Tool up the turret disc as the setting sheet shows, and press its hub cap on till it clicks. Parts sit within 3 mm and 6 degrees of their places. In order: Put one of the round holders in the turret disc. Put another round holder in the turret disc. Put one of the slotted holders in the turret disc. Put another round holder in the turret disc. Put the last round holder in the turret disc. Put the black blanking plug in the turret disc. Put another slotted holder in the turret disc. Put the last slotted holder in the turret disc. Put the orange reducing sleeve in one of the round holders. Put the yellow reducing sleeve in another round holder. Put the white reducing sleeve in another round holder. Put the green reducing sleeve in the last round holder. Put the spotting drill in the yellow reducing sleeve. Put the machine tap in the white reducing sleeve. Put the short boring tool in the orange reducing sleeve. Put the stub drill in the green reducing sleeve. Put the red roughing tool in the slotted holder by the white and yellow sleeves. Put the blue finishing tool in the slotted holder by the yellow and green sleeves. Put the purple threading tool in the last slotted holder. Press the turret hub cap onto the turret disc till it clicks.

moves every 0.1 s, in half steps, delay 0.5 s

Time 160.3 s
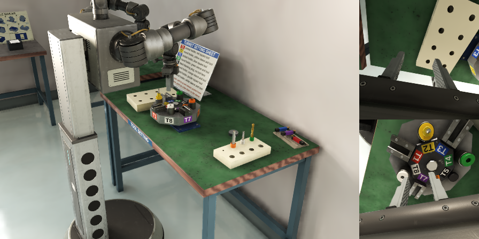C527 R488675687500600501528499596039e528582649 L443667780500600500552500414058e388578793

R611514400498488499500
R609512404498488499500
R609512404500490500500
R609512404501490498500e499504386
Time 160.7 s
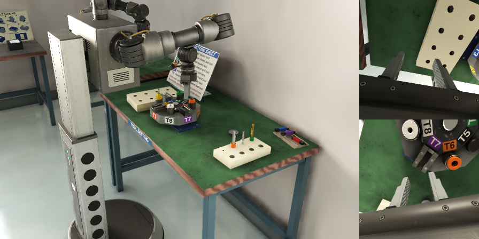C527 R510678668500600500521500598039e542582624 L443667780500600500552500414058e387578793

R610514402501490498500e492500399
R609516404499490497500
R606518407498492499500
R593524418498492499500
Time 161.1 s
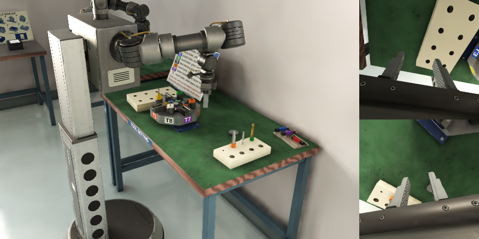C527 R532681649500600500513500599039e548584597 L443667780500600500552500414058e388578793

R575534435500494500500
R549538458e499538481
R525534479
R508524493
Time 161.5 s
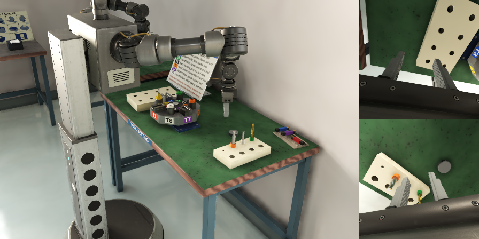C527 R554684630500600500506500600039e547585576 L443667780500600500552500414058e387578793

R500512500
hold
hold
hold
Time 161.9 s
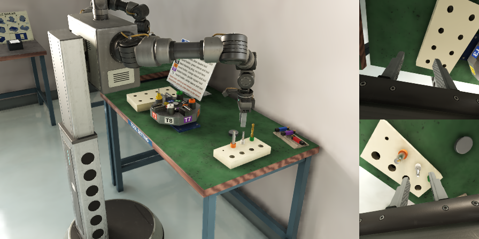C527 R570690616500600500502500600039e546590569 L443667780500600500552500414058e387578793

hold
hold
R501498503
hold
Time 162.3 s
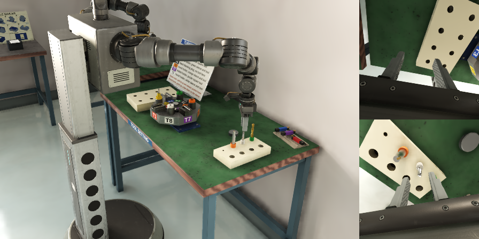C527 R571693615500600500502500600039e546593568 L443667780500600500552500414058e387578793

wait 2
R500514500
R499532502
R497556501
R500572500
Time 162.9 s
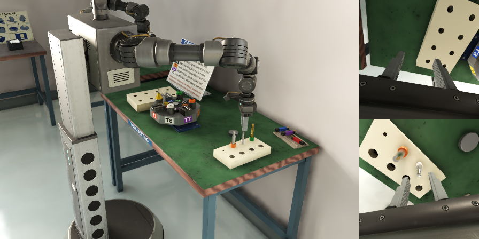C527 R571693615500600500502500600039e546593569 L443667780500600500552500414058e387578793

R501572498
R500560500
R500542500
R498526499
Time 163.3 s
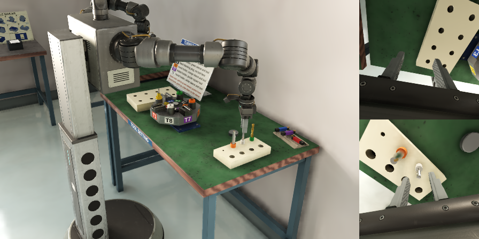C527 R571699616500600500502500600039e547596570 L443667780500600500552500414058e387578793

hold
hold
R500500500
R500500500500500500461
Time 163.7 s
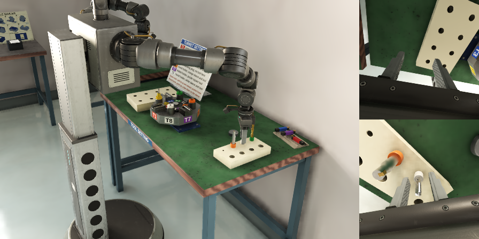C527 R571710616500600500502500600039e547603573 L443667780500600500552500414058e387578793

hold
hold
hold
hold
hold
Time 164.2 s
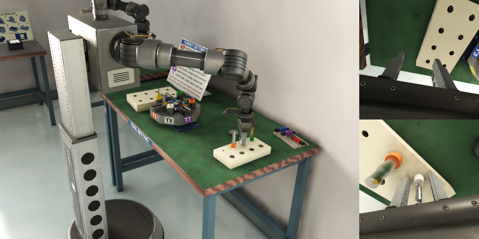C527 R571713616500600500502500600039e547605573 L443667780500600500552500414058e387578793

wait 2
R500484500
R500466500
R496444503
R485432510e498456487
R456428531e499454497
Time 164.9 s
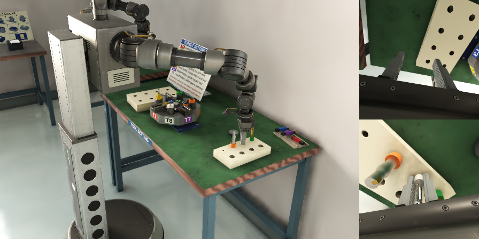C527 R571713616500600500502500600018e547605573 L443667780500600500552500414058e387578793

R426432551e502458510
R403444569e505470530
R391456578e508476549
R386464583
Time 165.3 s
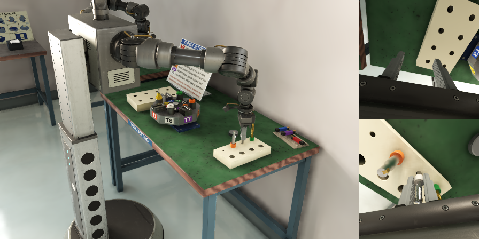C527 R570705616500600500502500600018e547601571 L443667780500600500552500414058e387578793

R384468583
R384468583
R385468582e499480608
R385468582e492474622
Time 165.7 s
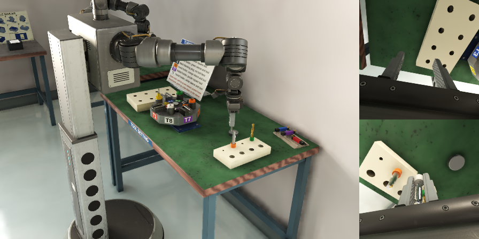C527 R553692628501600500502500600018e548592576 L443667780500600500552500414058e388578793

R386466583
R384466583
R386470580
R388472579e452478630
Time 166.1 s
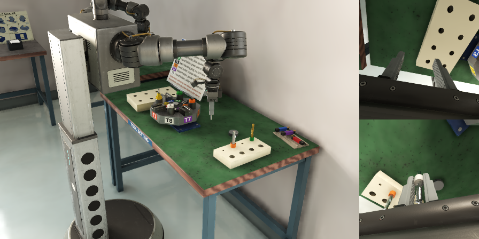C527 R530685645501600500502500600018e549589594 L443667780500600500552500414058e388578793

R395478576e434458630
R409492565e434466612
R428506550
R457518529
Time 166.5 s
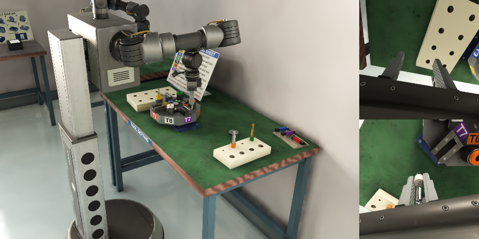C527 R507679661501600500502500600018e544585620 L443667780500600500552500414058e388578793

R485522512
R499516502
hold
hold
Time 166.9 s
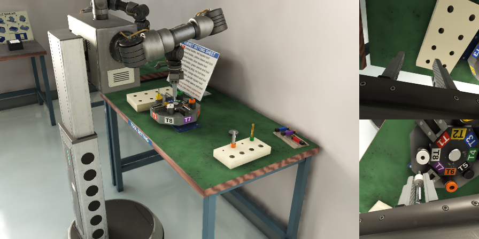C527 R490677673501600500502500600018e534579639 L443667780500600500552500414058e388578793

hold
hold
R501508498
R501516498
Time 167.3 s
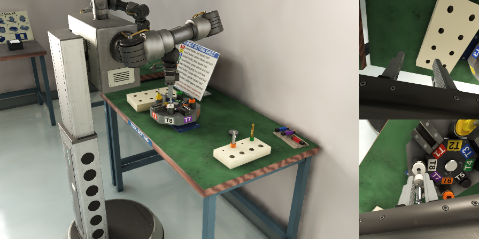C527 R486680676500600500502500600018e530582646 L443667780500600500552500414058e388578793

R500520500
R500520500
R498522499
R499526497
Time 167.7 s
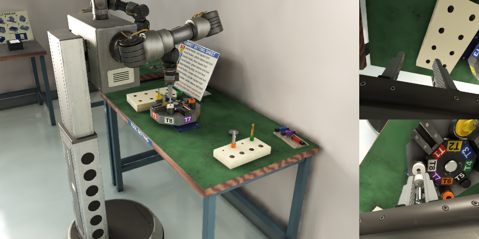C527 R486680676500600500502500600018e530583646 L443667780500600500552500414058e388578793

R500528500
R500526500500500500500
R500520500
R500512500
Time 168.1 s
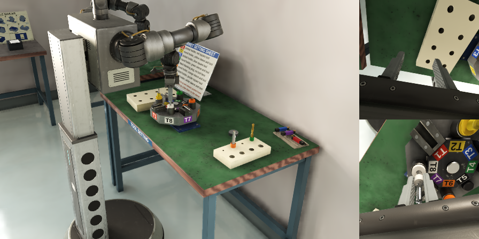C527 R486684676500600500502500600018e531586646 L443667780500600500552500414058e388578793

hold
R500502500
hold
hold
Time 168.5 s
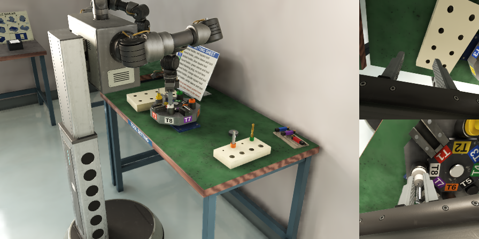C527 R486690676500600500502500600018e531591647 L443667780500600500552500414058e388578793

R500502500500500500514
hold
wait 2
R498490499
R498476499
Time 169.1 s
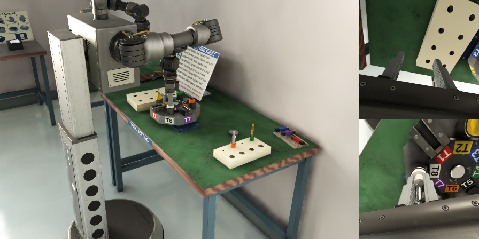C527 R486690676500600500502500600018e531592647 L443667780500600500552500414058e388578793

R500452500
R501426498
R509414491e501420476
R521424477
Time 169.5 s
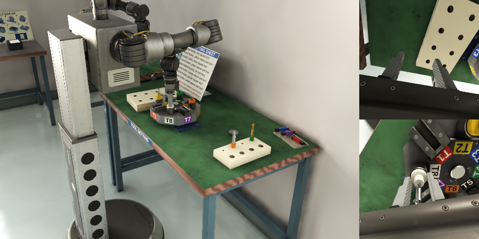C527 R486690676500600500502500600032e531592647 L443667780500600500552500414058e388578793

R547448454500500500513
R576476429
R599498407
R608512399
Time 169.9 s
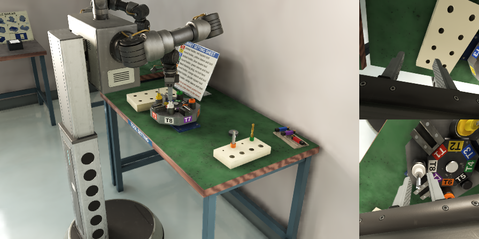C527 R486680676500600500502500600032e531585646 L443667780500600500552500414058e388578793

R610518395e546516348
R606520398e534518346
R605520399e519518347
R607520400e507522350
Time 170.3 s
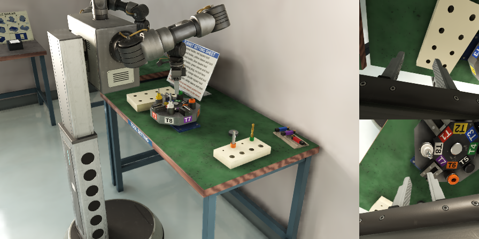C527 R497671666501600500502500600040e536575633 L443667780500600500552500414058e387578793

R609520401e495520364
R607520400
R605522399
R603526403
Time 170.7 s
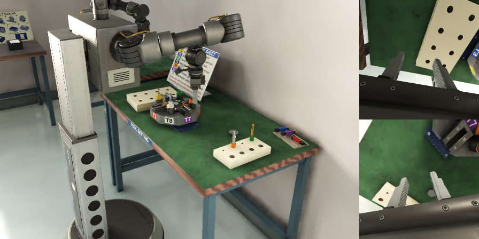C527 R519674645500600501502499600045e546578603 L443667780500600500552500414058e388578793

R591532413
R571538434e487520459
R547540457e495520484
R524534481e499522493
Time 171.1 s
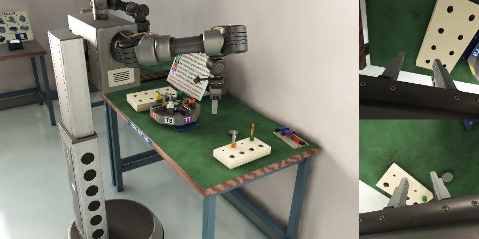C527 R540678626500600501502499600045e546582574 L443667780500600500552500414058e387578793

R507524495e501520498
R502512501e501510498
hold
hold
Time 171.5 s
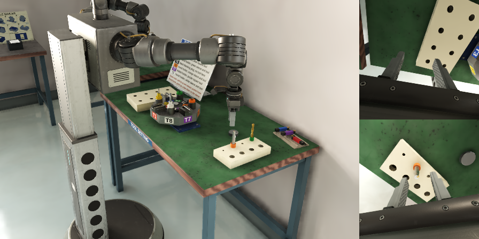C527 R557685609500600500502500600045e543587558 L443667779500600500552500414058e388578793

hold
R500518500
R500538500
R500566500
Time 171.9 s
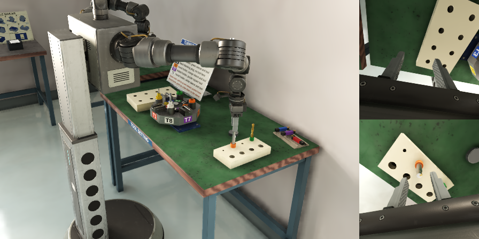C527 R559689608500600500502500600045e543591557 L443667780500600500552500414058e387578793

R500582500e508558515
R500582500e504560514
R500572500
R500550500
R498532499
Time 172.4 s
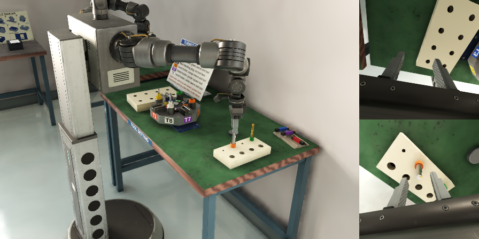C527 R559694608501600500502500600045e543594559 L443667780500600500552500414058e388578793

R500512500
hold
hold
R500500500500500500460
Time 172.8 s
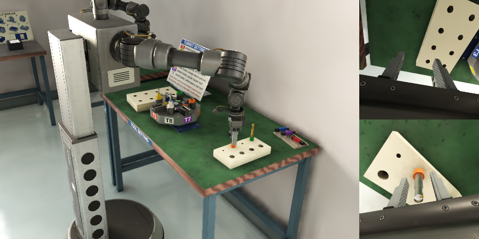C527 R559708608500600500502500600045e544603561 L443667780500600500552500414058e388578793

R500500500500500500460
R500500500500500500460
R500500500500500500469
hold
hold
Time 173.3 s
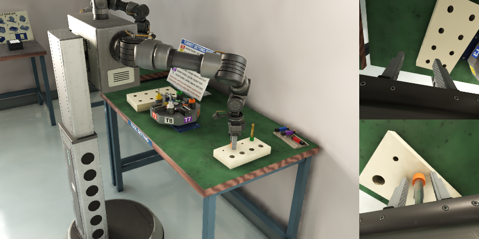C527 R559713608501600500502500600045e544605562 L443667780500600500552500414058e388578793

R498498499
R500492500
R500488500
R500488500
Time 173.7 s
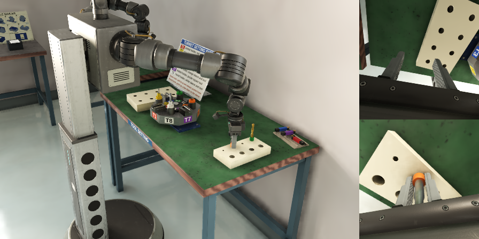C527 R559713608500600500502500600023e544605562 L443667780500600500552500414058e388578793

hold
hold
hold
R500484500
R499466502
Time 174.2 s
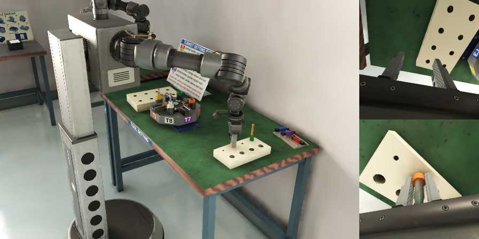C527 R559711608500600500502500600023e544605561 L443667780500600500552500414058e388578793

R493442512
R485428528
R465426565
R450434596e521464572 Le500502500
R437448619e525468603
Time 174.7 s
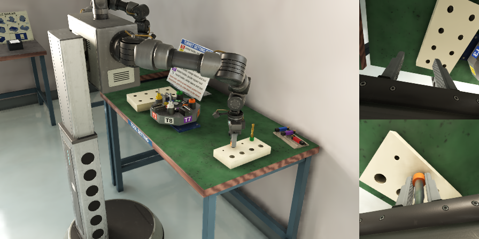C527 R559710608500600500502500600023e544604561 L443667780500600500552500414058e388578793

R435456624
R433462627
R434462626
R432464625
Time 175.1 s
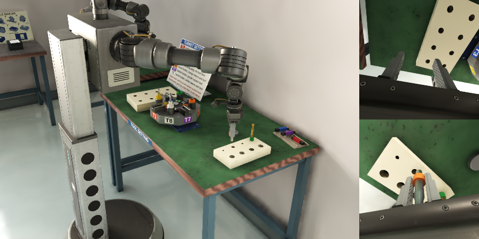C527 R556698614501600501502499600023e545598562 L443667779500600500552500414058e388578793

R433464627e487470636
R432464629e475452643
R433462627e463452639
R435466624
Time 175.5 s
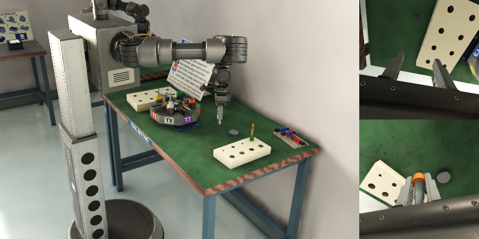C527 R543688638501600500502500600023e549593583 L443667780500600500552500414058e387578793

R437472619
R448488599
R458504580
R475518548
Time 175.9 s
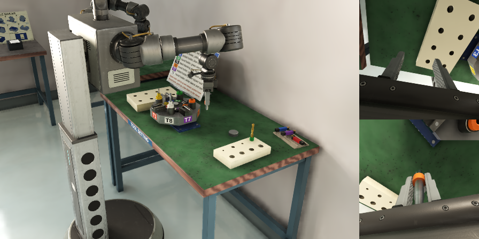C527 R530681663500600500502500600023e546587611 L443667780500600500552500414058e387579793

R489520521
R498516504
hold
hold
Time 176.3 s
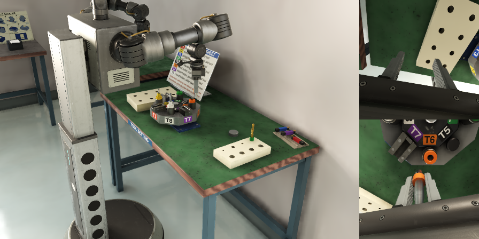C527 R517676686500600500502500600023e538583634 L443667780500600500552500414058e387578793

hold
hold
R501506498
R501516498
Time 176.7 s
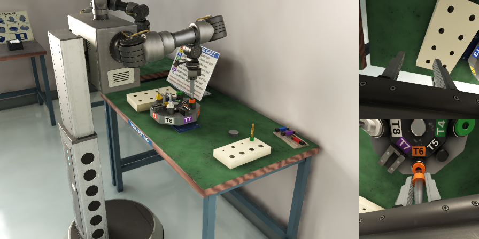C527 R514680693500600500502500600023e534587641 L443667780500600500552500414058e387578793

R501520498
R501520498
R500522500
R498526499
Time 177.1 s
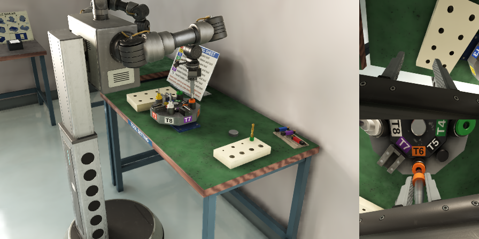C527 R514680693500600500502500600023e535587640 L443667780500600500552500414058e387578793

R498526499
R498526499
R500520500
R500512500
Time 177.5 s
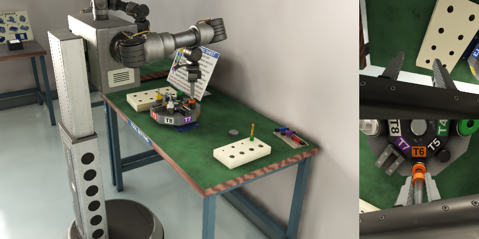C527 R514684692500600500502500600023e535589641 L443667780500600500552500414058e387578793

hold
hold
hold
R501500498
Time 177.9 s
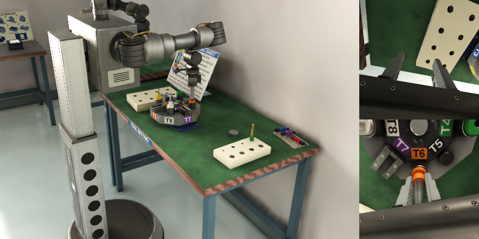C527 R514689692500600500502500600023e535593641 L443667780500600500552500414058e387578793

R501502498500500500514
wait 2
R500500500
R500490500e495486504
R500474500
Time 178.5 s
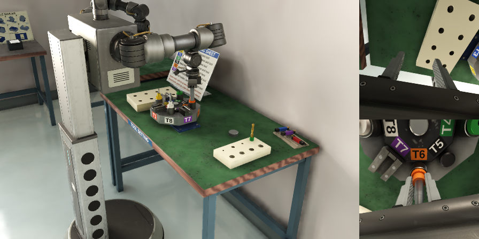C527 R514690692500600500502500600023e535594642 L443667780500600500552500414058e387578793

R500448500
R500422500
R505406496e497422485
R511408488e496414478
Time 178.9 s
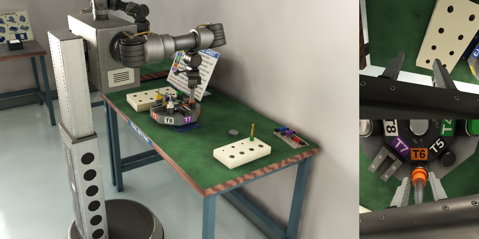C527 R514691692500600500502500600037e535595642 L443667780500600500552500414058e387578793

R532430465500500500494e507428456
R561458435
R589488409499500502500
R605506395
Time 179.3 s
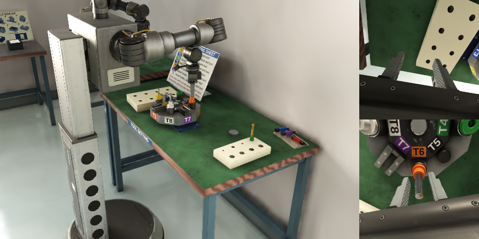C527 R514679692501600500502499600037e534583640 L443667780500600500552500414058e388578793

R607516391
R604520392e529506389
R602518393
R604516392
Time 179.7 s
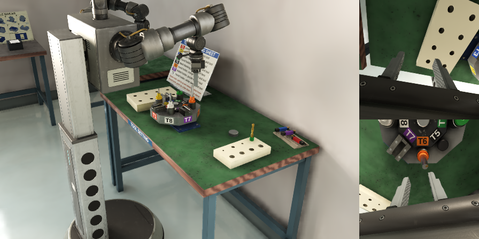C527 R520667686501600501502499600031e537574632 L442667780500600500552500414058e387578793

R604518392
R606520393
R606526393
R602530398
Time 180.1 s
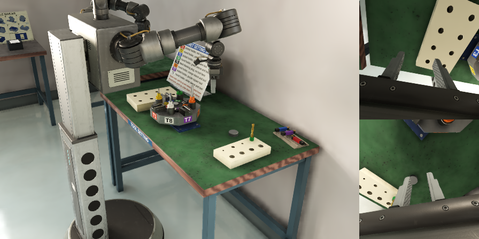C527 R541670665500600500502500600031e545575609 L443667780500600500552500414058e388578793

R585538411
R566548431e504544475
R546550456e505548487
R523542478e504540493
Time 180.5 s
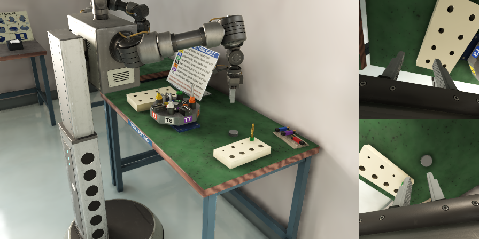C527 R565674641500600500502500600031e547579587 L443667780500600500552500414058e387578793

R507526495e502526496
hold
R499502502
hold
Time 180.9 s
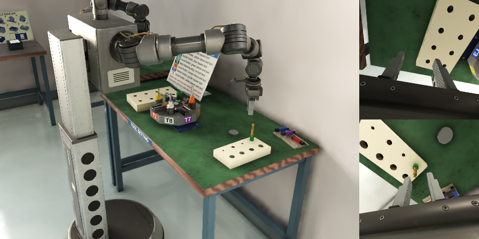C527 R580681626500600500502500600031e548584581 L443667780500600500552500414058e387578793

hold
R499518502
R497536501
R498560499
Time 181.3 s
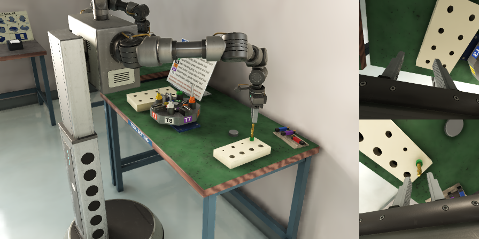C527 R583687623500600500502500600031e548590580 L443667780500600500552500414058e387579793

R500574500
R500576500
R500564500
R500544500
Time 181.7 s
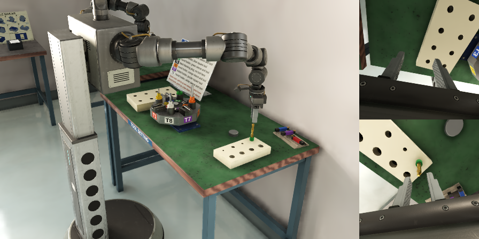C527 R583688623500600500502500600031e548591580 L443667780500600500552500414058e387579793

R500528500
hold
R500504500
hold
